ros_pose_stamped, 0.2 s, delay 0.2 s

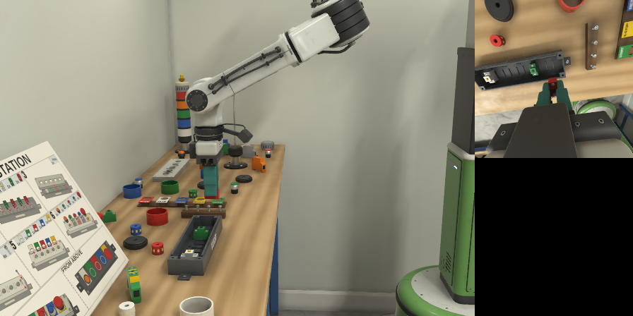R 637 327 111, 0 0 -100, 0 -100 0, 15. Base. Camera 435 1451 459, 12 -97 -23, -99 -12 -3
pose: {position: {x: 0.6368, y: 0.3269, z: 0.1111}, orientation: {x: 1.000, y: 0.002, z: -0.001, w: 0.001}}
gripper: {position: 0.0149}
base: {forward: 0.0000, left: 0.0000, turn_left: 0.000}

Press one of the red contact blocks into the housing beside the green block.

pose: {position: {x: 0.6535, y: 0.4177, z: 0.0813}, orientation: {x: 1.000, y: 0.000, z: -0.001, w: -0.002}}
gripper: {position: 0.0000}
